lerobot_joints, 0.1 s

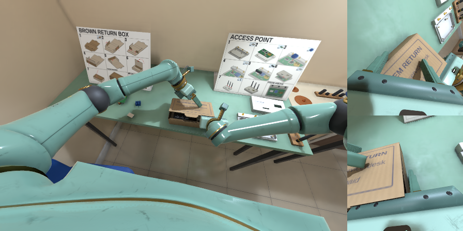R joints 86 26 -123 116 41 -94 -35, 481 -107 845, 74 0 -67, 2 -100 2, 18. L joints 66 19 -68 77 105 -75 -160, 536 -16 892, 1 -61 -80, -73 -55 41, 83. Torso joints 329. Base. Camera 138 14 1351, 53 10 -84, 19 -98 0
{"right_j1.pos": 85.8, "right_j2.pos": 25.7, "right_j3.pos": -123.4, "right_j4.pos": 115.8, "right_j5.pos": 41.3, "right_j6.pos": -94.0, "right_j7.pos": -35.2, "right_grip.pos": 17, "left_j1.pos": 66.2, "left_j2.pos": 19.1, "left_j3.pos": -68.4, "left_j4.pos": 76.5, "left_j5.pos": 104.5, "left_j6.pos": -74.7, "left_j7.pos": -159.6, "left_grip.pos": 75, "t1.pos": 328.6, "forward.pos": 0.0, "left.pos": 0.0, "turn_left.pos": 0.0}

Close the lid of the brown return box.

{"right_j1.pos": 86.1, "right_j2.pos": 25.8, "right_j3.pos": -123.2, "right_j4.pos": 116.5, "right_j5.pos": 42.1, "right_j6.pos": -94.5, "right_j7.pos": -35.1, "right_grip.pos": 17, "left_j1.pos": 66.1, "left_j2.pos": 19.1, "left_j3.pos": -68.5, "left_j4.pos": 76.5, "left_j5.pos": 104.3, "left_j6.pos": -74.7, "left_j7.pos": -159.7, "left_grip.pos": 76, "t1.pos": 328.5, "forward.pos": -0.1, "left.pos": 0.0, "turn_left.pos": 0.0}
